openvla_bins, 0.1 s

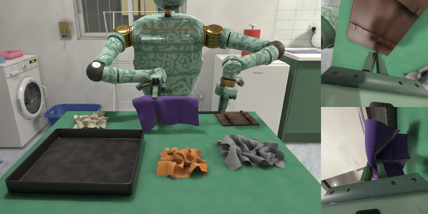R -25 -31 1042, -4 57 -82, 1 82 57, 15. L 283 17 1146, -13 94 32, 28 34 -90, 12. Base. Camera 479, -1 -93 -36

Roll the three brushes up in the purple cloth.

129 126 129 135 128 129 28 132 128 126 128 130 129 11 128 128 128
